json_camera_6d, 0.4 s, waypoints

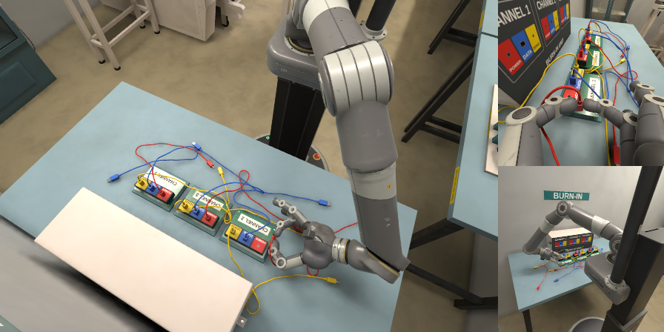R 70 201 753, -81 -1 59, 33 -83 45, 7, tips 0 -18 157, 30 94 176, 0 13 160, -30 94 177. Base. Camera 839, 1 -49 -87
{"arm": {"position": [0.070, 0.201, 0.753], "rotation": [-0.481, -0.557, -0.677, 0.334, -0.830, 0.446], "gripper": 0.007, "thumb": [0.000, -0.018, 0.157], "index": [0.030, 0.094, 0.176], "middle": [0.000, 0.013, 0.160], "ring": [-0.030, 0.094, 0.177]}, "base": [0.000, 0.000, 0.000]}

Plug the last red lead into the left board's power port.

{"arm": {"position": [0.035, 0.208, 0.744], "rotation": [-0.481, -0.557, -0.677, 0.334, -0.830, 0.446], "gripper": 0.000, "thumb": [0.000, -0.013, 0.154], "index": [0.030, 0.095, 0.176], "middle": [0.000, 0.003, 0.155], "ring": [-0.030, 0.094, 0.177]}, "base": [0.000, 0.000, 0.000]}
